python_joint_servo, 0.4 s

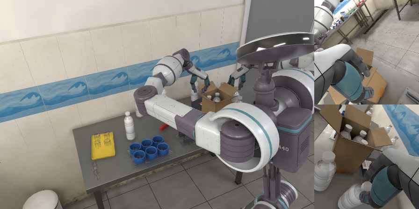R joints -35 87 35 90 123 -59 -68, 523 -633 1015, 0 0 -100, 60 80 0, 20, tips 21 33 153, 30 74 154, 6 72 154. L joints 96 4 -81 78 116 -79 -64, 569 -264 1139, 0 -1 -100, 71 71 -1, 29, tips 21 -33 153, 29 -83 155, 5 -82 155. Torso joints 545. Base. Camera -283 819 1942, 64 -54 -55, -67 -74 -5
right.servo_j([-0.614, 1.523, 0.608, 1.569, 2.150, -1.035, -1.193])
right.gripper.move(0.020)
right.move_thumb(0.021, 0.033, 0.153)
right.move_index(0.030, 0.074, 0.154)
right.move_middle(0.006, 0.072, 0.154)
left.servo_j([1.680, 0.075, -1.419, 1.357, 2.018, -1.382, -1.113])
left.gripper.move(0.029)
left.move_thumb(0.021, -0.033, 0.153)
left.move_index(0.029, -0.083, 0.155)
left.move_middle(0.005, -0.082, 0.155)
torso.move(0.545)
base.move(0.000, 0.000, 0.000)

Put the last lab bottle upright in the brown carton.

right.servo_j([-0.603, 1.499, 0.670, 1.589, 2.105, -1.091, -1.139])
right.gripper.move(0.004)
right.move_thumb(0.024, 0.059, 0.145)
right.move_index(0.029, 0.057, 0.147)
right.move_middle(0.006, 0.063, 0.150)
left.servo_j([1.680, 0.078, -1.418, 1.362, 2.017, -1.381, -1.111])
left.gripper.move(0.028)
left.move_middle(0.006, -0.083, 0.155)
